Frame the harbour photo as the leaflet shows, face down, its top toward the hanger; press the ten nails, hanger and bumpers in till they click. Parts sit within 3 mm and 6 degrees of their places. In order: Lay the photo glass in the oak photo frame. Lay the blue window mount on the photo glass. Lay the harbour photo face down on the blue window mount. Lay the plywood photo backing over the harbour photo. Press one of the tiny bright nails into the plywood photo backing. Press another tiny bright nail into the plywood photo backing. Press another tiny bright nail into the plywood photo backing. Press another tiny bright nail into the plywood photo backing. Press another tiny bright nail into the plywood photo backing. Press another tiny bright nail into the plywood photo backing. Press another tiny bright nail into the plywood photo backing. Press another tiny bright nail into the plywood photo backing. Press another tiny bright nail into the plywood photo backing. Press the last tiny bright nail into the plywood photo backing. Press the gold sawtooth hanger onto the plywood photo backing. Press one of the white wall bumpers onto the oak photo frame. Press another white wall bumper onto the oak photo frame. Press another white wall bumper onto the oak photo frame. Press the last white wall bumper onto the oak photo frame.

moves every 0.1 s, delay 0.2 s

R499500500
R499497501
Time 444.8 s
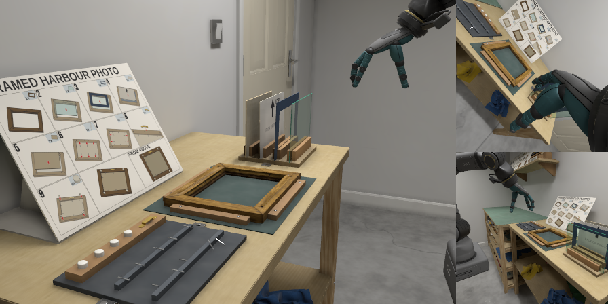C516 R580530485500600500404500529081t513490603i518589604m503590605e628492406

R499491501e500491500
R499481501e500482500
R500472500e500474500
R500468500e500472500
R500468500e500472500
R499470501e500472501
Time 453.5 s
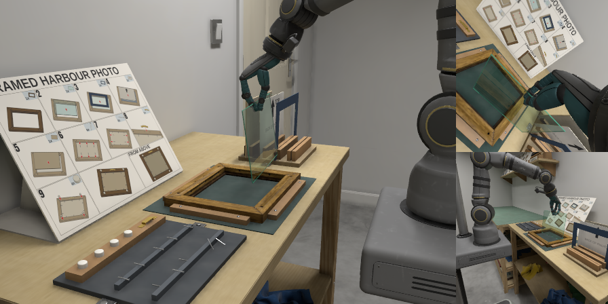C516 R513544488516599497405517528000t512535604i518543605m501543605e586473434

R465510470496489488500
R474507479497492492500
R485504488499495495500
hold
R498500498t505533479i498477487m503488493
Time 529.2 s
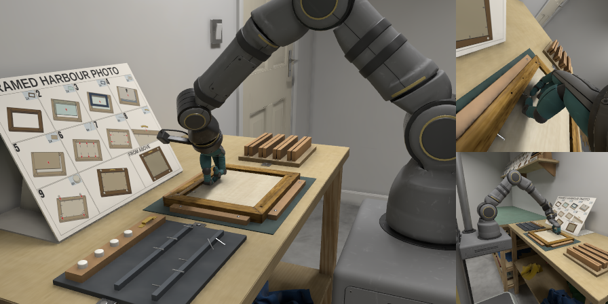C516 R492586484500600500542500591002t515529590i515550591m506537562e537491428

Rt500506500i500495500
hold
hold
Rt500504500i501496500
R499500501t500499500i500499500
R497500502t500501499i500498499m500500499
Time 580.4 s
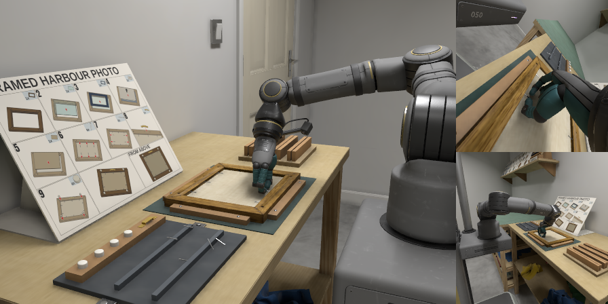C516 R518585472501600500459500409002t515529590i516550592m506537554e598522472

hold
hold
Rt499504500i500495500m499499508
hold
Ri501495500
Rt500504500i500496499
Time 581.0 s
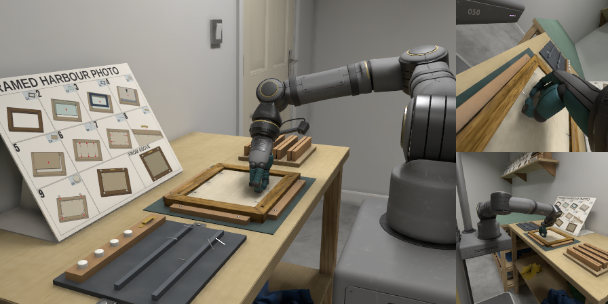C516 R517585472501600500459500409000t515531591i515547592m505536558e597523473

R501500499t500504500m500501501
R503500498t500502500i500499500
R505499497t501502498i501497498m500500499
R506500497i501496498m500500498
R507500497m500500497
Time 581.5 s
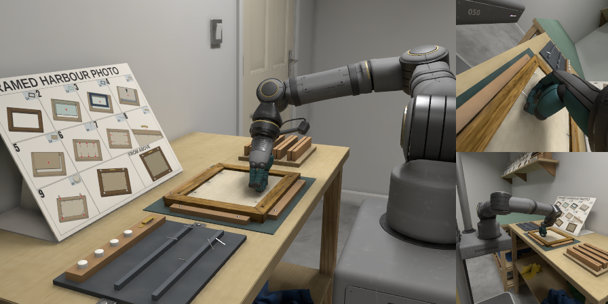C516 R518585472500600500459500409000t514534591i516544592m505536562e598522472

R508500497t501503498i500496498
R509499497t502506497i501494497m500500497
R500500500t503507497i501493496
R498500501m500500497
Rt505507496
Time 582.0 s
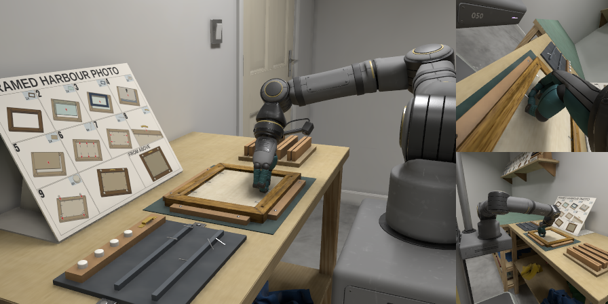C516 R520585471500600500459500409000t510534590i517542592m505536558e600522472

Rt504506497i499493495m500500497
hold
hold
R499499501i500493495m500501498
R498498502
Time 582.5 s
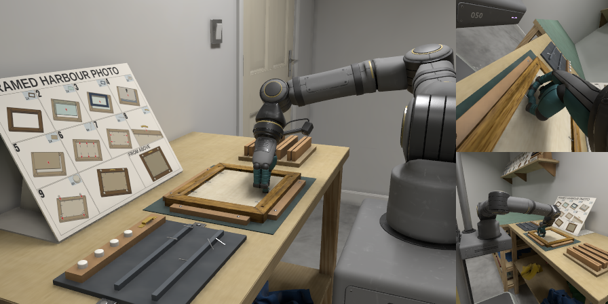C516 R519586471500600500459500409000t512536590i518541592m505537555e599522472

R498494502t504503498i500496497m500500501
R497489501t504497500i500504499
R492483498500504500500t503493501i499509500m500499505
R482478493500509500500t503493501m500500505
R464478486500519500500m500500505
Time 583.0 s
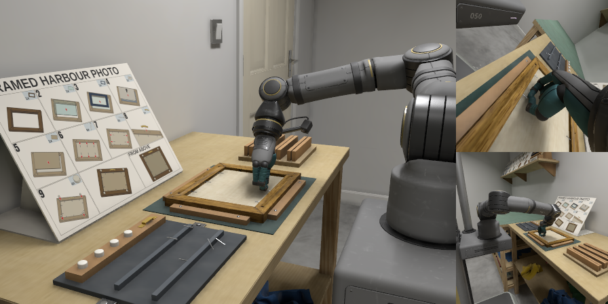C516 R519583472500600500459500409000t513535589i517543591m505537555e599521472

R447479480500528500500m500500505
R429483475500540500500m500499503
R417485473500548501500m500500502
R413487473500555501500
R416488475500558502500
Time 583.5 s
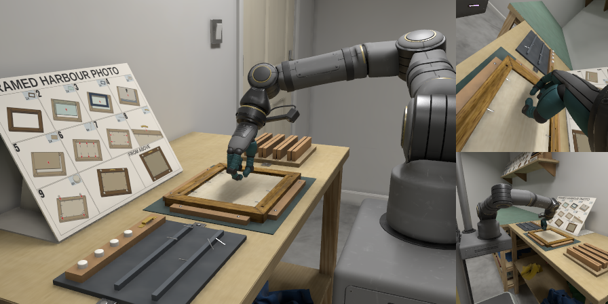C516 R501575465502600501431502428002t515529590i515551591m505536562e589511470

R427490478500557502500
R438491481501554502500
R452491484501550503500
R462491486502547503500
R473491486502544503500e461475427
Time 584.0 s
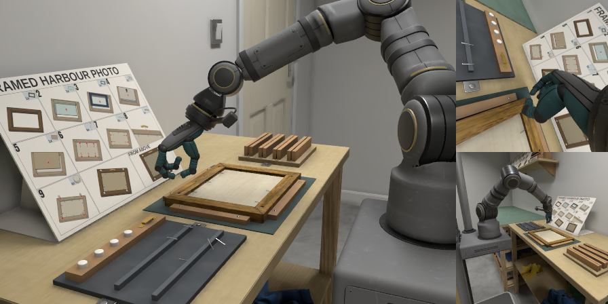C516 R471573456504600499400504496002t515528590i515551591m505536562e563488451

R480491485501542503500
R488493483501543502500
R495496479502545502500
R504500471502551501500
R513503461502557501500
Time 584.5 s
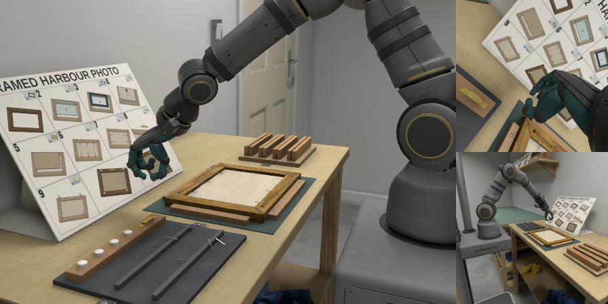C516 R462571450501600498415502553002t515528590i515551591m505536562e549482426

R524507449502562500500
R534509438502564500500
R542511429502564499500e478514471
R545513423502561499500
R542515426502553498500
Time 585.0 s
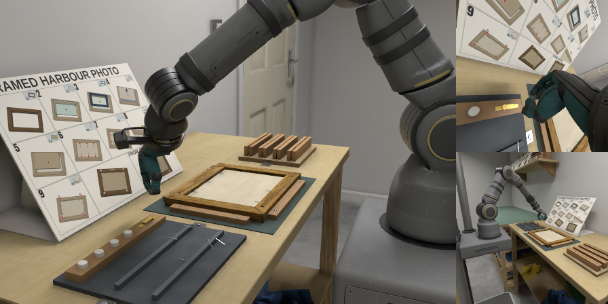C516 R468573431499600498479501598002t515528590i515551591m505536562e542484413

R536516435501543498500
R526518453501530498500
R517519470500519498500
R509518485
R504514494
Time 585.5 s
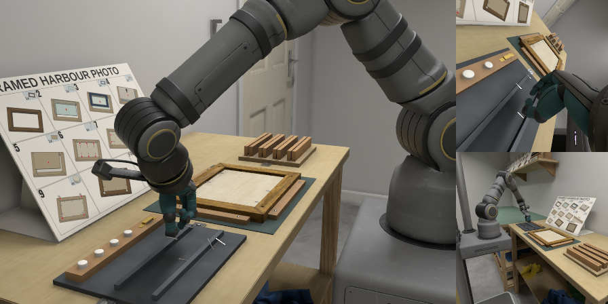C516 R482579405499600500541500591002t515528590i515551591m505536562e535491404

R502509499
hold
hold
R500500501
hold
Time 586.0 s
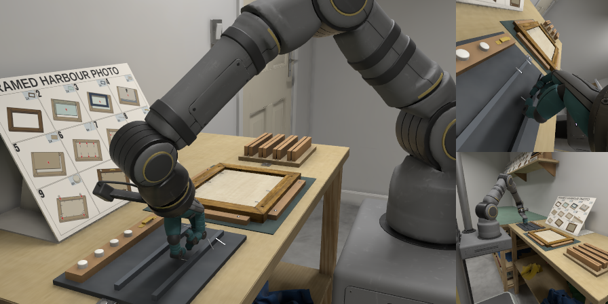C516 R484584402500600500546500589002t515528590i515551591m505536562e533492403

hold
R500501501
R501503500500501500500
R501506500
R501508500500502501500
R500508500
R500506501
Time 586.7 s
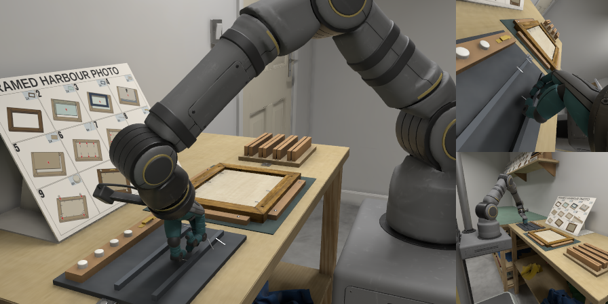C516 R484585402501600500546500589002t515528590i515551591m505536562e532493403

hold
hold
hold
Rt500505500i500496500
hold
Ri500496500
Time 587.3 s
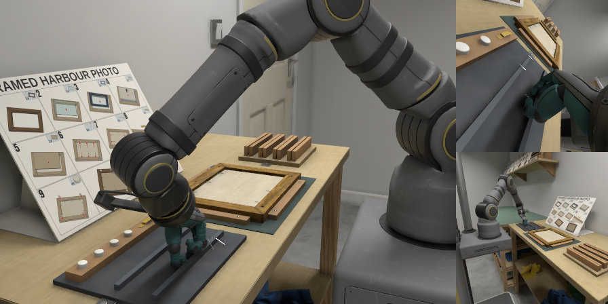C516 R484587402500600500547500588002t515529590i515550591m505536562e532494403

Rt500503500i500496500
Rt500503500i501496500
Rt500503500i501496500
Rt500501499i500499499
Rt500503498i500496498m500500498
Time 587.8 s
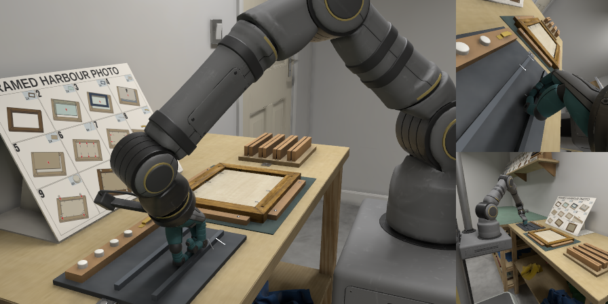C516 R484587402500600500547500588000t515534591i516545592m505536562e532494403

Rm500500497
hold
Rm500500497
hold
Rm500500497
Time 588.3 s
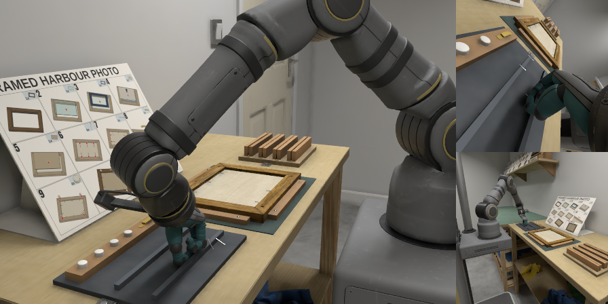C516 R484587402500600500547500588000t515534591i516544591m505536559e532494403

hold
hold
R501500501m500500498
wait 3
R500496501
R500491501
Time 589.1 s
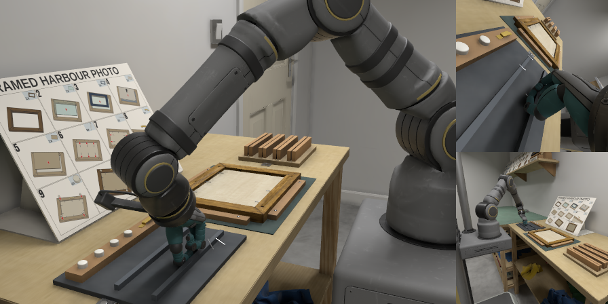C516 R484587402500600500547500588000t515534591i516544591m505536555e532494403

R500484502
R499480504500499500500
R497479511500495500500
R493481519500491500500
R489484530500485500500
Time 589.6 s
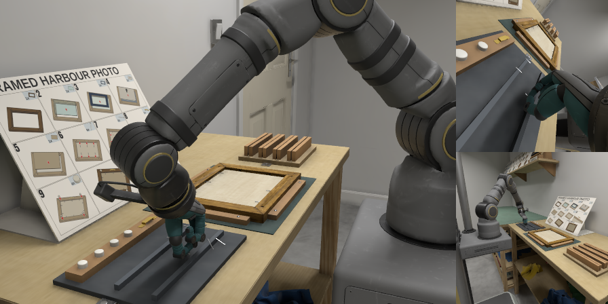C516 R484583403500600500547500588000t515534591i516544591m505536555e534491404

R485488539500480500500
R483491545500476500500
R482492547500475500500
R482493545500474500500
R482493544500474500500
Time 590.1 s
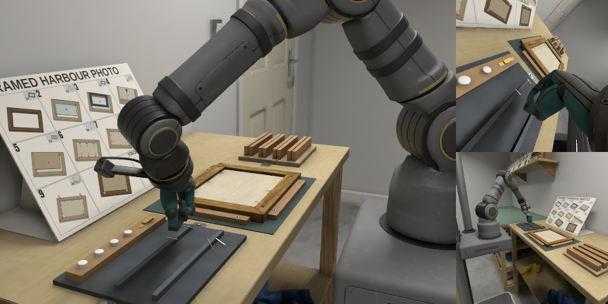C516 R479577416500600500525500597000t515534591i516544591m505536555e538487409

R482493542500473500500
R482493541500474500500
R483494538500474501500
R484494537500474501500
R486494535500474501500
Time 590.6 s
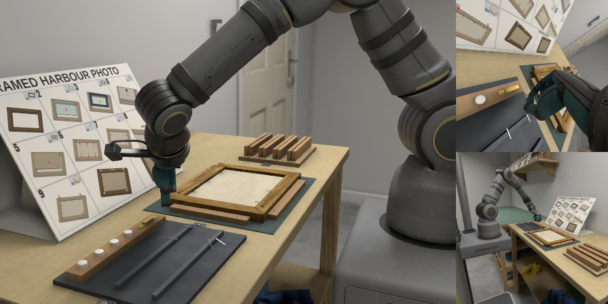C516 R471575433501600499489501599000t515534591i516544591m505536555e542484414

R487495533500474501500
R488495530500473501500
R490496529500473501500
R492496527500474500500
R494497525500474500500
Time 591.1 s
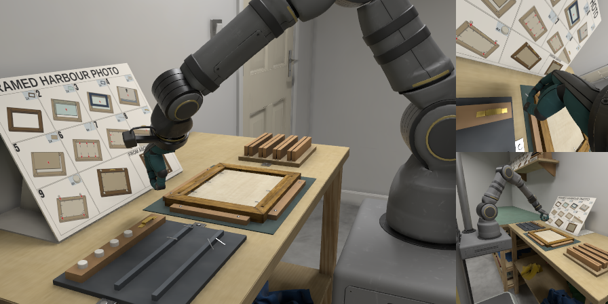C516 R466573446500600499454500589000t515534591i516544591m505536555e546482419

R496497523500475500500
R497497521500475501500
R499498519500477501500
R501498517500478501500
R503499516500479500500
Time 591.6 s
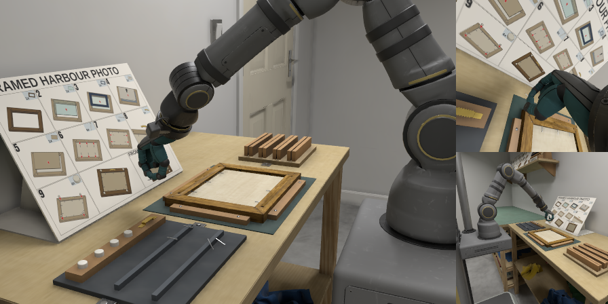C516 R464572455500600499426501567000t515534591i516544591m505536555e549482426

R505499515500480500500
R506499514500480500500
R507500513500480500500
R508500512500480501500e521509537
R510500512500479501500e524512540
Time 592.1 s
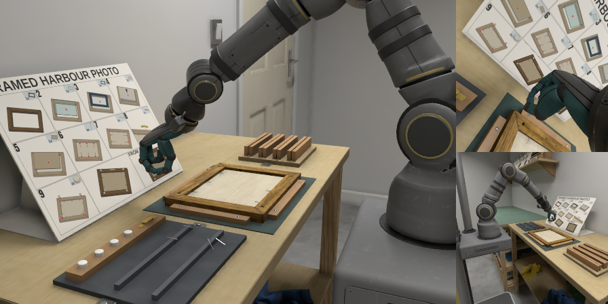C516 R465571461501600500410501543000t515534591i516544591m505536555e554483436

R513500512499479501500
R515500512499478500500
R518501512499476500500
R521501513500475500500
R524502513500474501500
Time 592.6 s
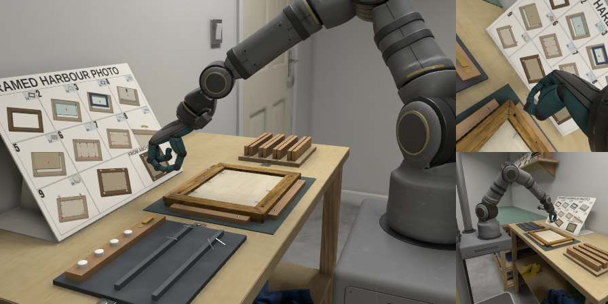C516 R470572465500600500401501515000t515534591i516544591m505536555e565488452

R527502513500474501500
R529503513500474501500
R532503514500473500500
R534504514499473500500
R536504514499473500500
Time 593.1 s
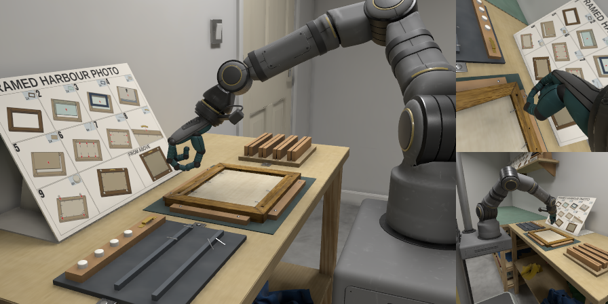C516 R480573470500600500402500480000t515534591i516544591m505536555e579500465

R539505514499474500500
R541505515500474500500
R543506516500474499500
R544506517500473499500
R546507518500473499500
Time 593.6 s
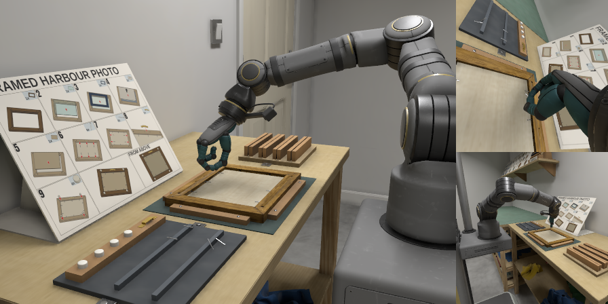C516 R496575476499600500416499446000t515534591i516544591m505536555e590512471

R547507519500473499500
R547507520500474499500e513517503
R546508521500475499500e512516502
R541510519500479499500
R533512516500483499500
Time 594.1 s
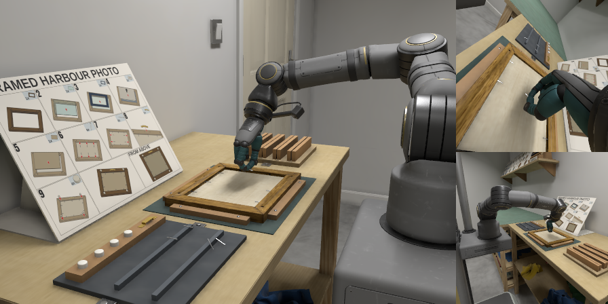C516 R514577483499600500441499419000t515534591i516544591m505536555e597519472

R522515510500489498500
R512516506500493498500
R505515503
R502513501
hold
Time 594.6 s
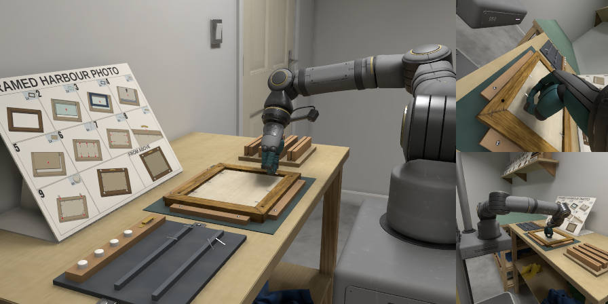C516 R525582488500600500458500409000t515534591i516544591m505536555e598523472

hold
R499501500
hold
hold
hold
hold
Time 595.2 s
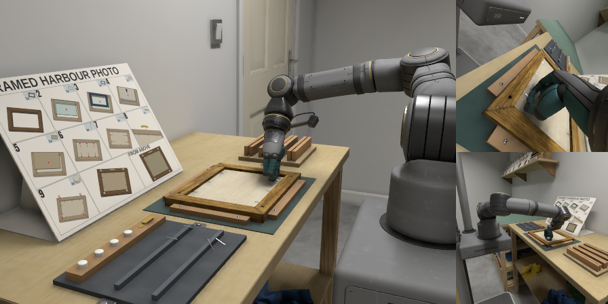C516 R526585488501600500459500409000t515534591i516544591m505536555e598524473

hold
R499500499
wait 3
R501499499500500501500
R503499498
R504499498
R504499498
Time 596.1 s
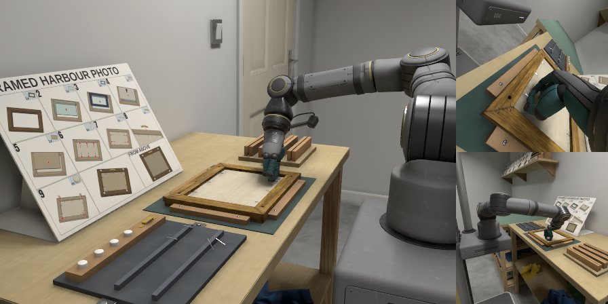C516 R526585488500600500459500409000t515534591i516544591m505536555e599524473

R504500498
R504501497
R503501497
R503501498
R502500498
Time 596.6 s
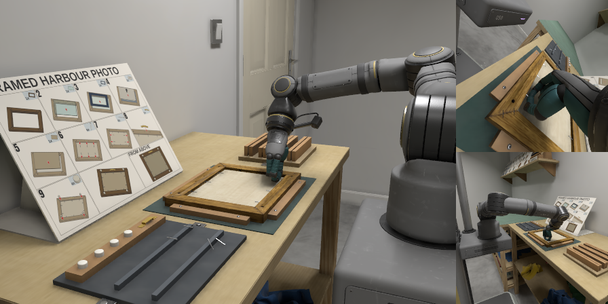C516 R528585487500600500459500409000t515534591i516544591m505536555e601523472

hold
R501500499
hold
hold
hold
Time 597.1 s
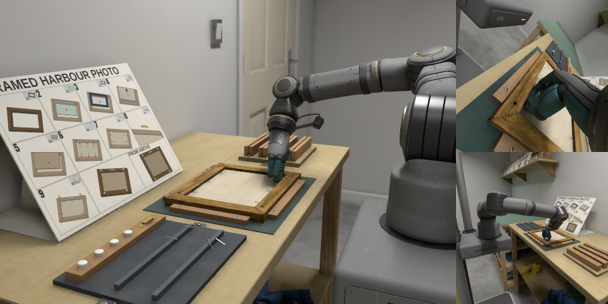C516 R528585486500600500458500409000t514534591i516544592m505536555e601523471

Rt500502499i500498499
Rt501500500i500499500
Rt500499500i500501500
Rt500498500i500502500
Rt500497500i500503500
Rt500496500i499504500
Rt500495500i499505500
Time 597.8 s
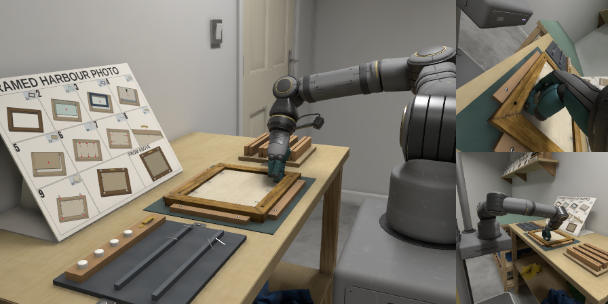C516 R528586486500600500458500409000t514533591i516545591m505536555e601523471

Rt500497500i499505500
hold
hold
R498500500t501499500
R496499501
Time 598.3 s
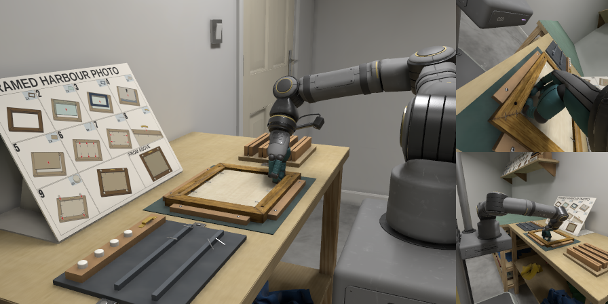C516 R528586486500600500458500409002t514529590i515551591m505536555e602523471

R494499502
R493499503t500501500i500499500m500500501
R493500503m500500504
R492500503m500500505
R493500502m500500505
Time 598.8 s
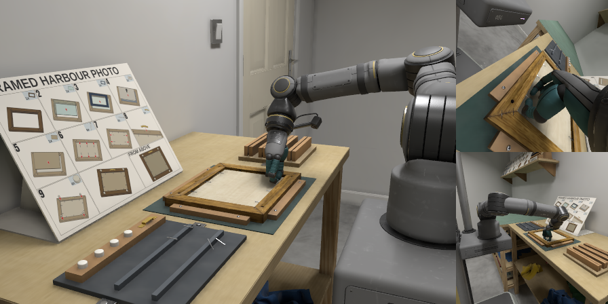C516 R526585487500600500458500409002t515529590i515550591m505536556e600523472

R495499502m500500504
Rm500500502
Rm500500502
R499500500t500503500i500497500m500501501
Rt500504500i500495500
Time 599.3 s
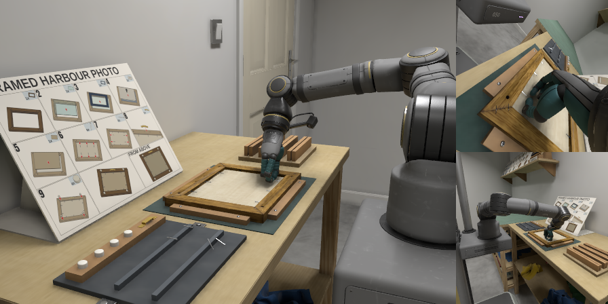C516 R525585488500600500458500409001t515529590i515550591m505536562e598523473

Rt500504500
Rt500504500i501495500
Rt500503500i501496500
R502500499t500504500
R504500498t500501499i500498499
R506500497t500502498i500497498m500500498
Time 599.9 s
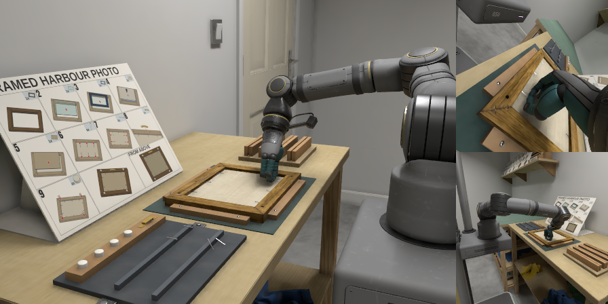C516 R525585488500600500458500409000t515534591i516544592m505537562e598524473

R507500497m500500497
R507500497
R508499496t502504498i501496498m500500498
R508499496m500500498
R499500500t505505498m500500498
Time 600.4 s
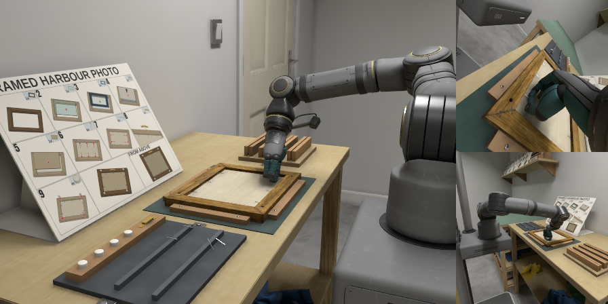C516 R527585487500600500458500409000t511534590i516543592m505537560e600523472

R498500501i501495497m500500497
Rt506506497
Rt505507496i501494496m500500498
Rm500500498
Rt504507496m500500498
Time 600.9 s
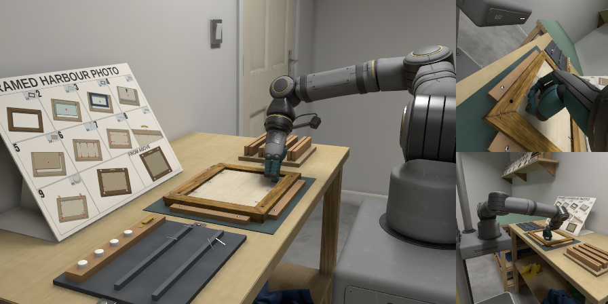C516 R526585487500600500459500409000t511535590i517542591m505537556e600523472

Ri501494496
R499500501m500501498
R498498501t504506497m500501499
R498494501t504502498i500499498m500500502
R497489500500501500500t503496500i499505500m500499506
R492483497500504500500t503492501i499509501m500499508
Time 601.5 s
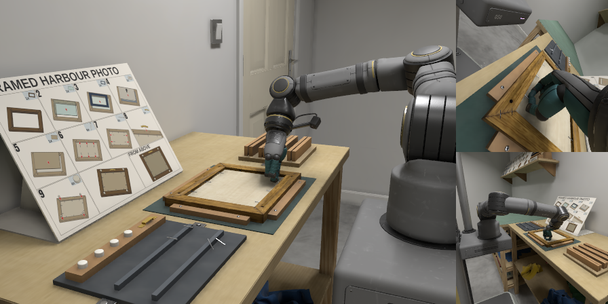C516 R526585487500600500458500409000t511535590i516542591m506538553e599523472

R483479493500509500500i499508501
R466480487500518500500m500500504
R449483481500527500500
R432486475500538500500
R421489473500546500500
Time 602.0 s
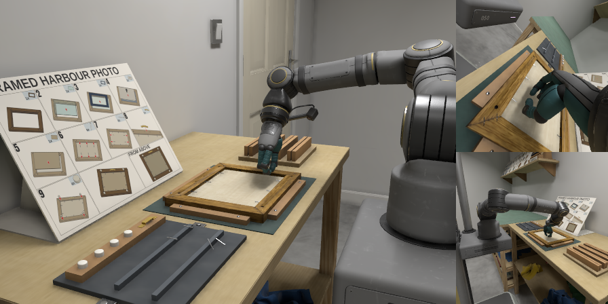C516 R520579485500600500448500415003t514528591i515551592m506537562e597518471

R415491473500553501500
R416492475500556501500
R424494478501557501500
R434494480501555502500
R446495484501552502500
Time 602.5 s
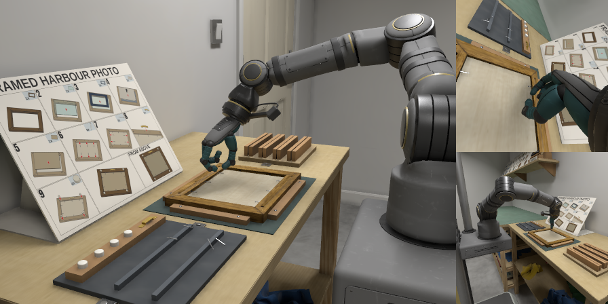C516 R489575475502600500407502464004t514527591i515551592m506537562e580502466

R457494486501548503500
R466493487502544503500
R474493487502541502500e454476432
R480493486502540502500e463485438
R486494485501540502500e470492445
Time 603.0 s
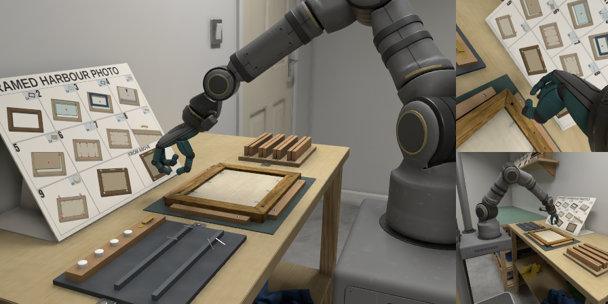C516 R470575468502600499405503531004t514527591i515551592m506537562e556485441

R491496481502542501500e475497451
R497498476502546501500
R503500467502552500500
R510502457502557500500
R517504445502561500500
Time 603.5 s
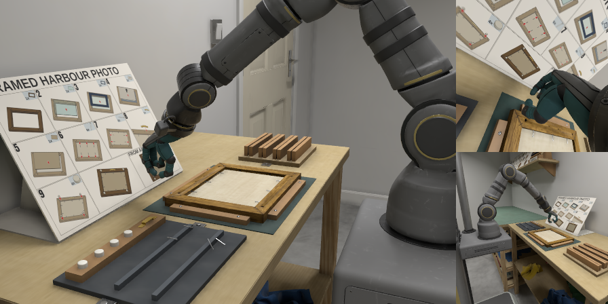C516 R465574460501600498437502578004t514527591i515551592m506537562e545483423

R523506434502562500500
R527507425501561499500
R528509422501557499500
R525510428501549498500
R520511440501538498500
